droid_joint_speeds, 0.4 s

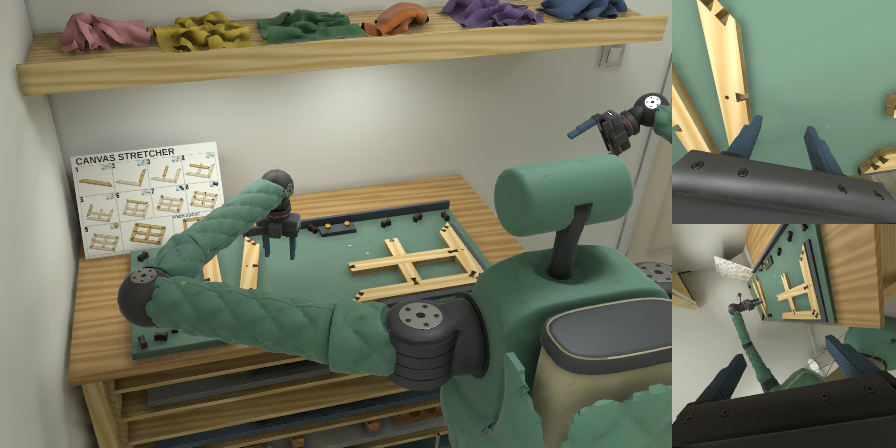R joints 82 83 -66 109 -34 75 -147, 631 -419 361, 3 86 -50, -10 -50 -86, 110. L joints 87 63 -87 109 88 -90 20, 730 380 105, -1 0 -100, -42 -91 0, 59. Torso joints 582. Base. Camera -743 615 1168, 81 -22 -55, -25 -97 0

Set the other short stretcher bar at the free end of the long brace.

[0.00, 0.00, 0.00, 0.00, 0.00, 0.00, 0.00, 0.00, 0.01, 0.16, -0.04, -0.15, 0.00, 0.04, 0.17, 0.46, -0.004, 0.000, 0.000, 0.000]
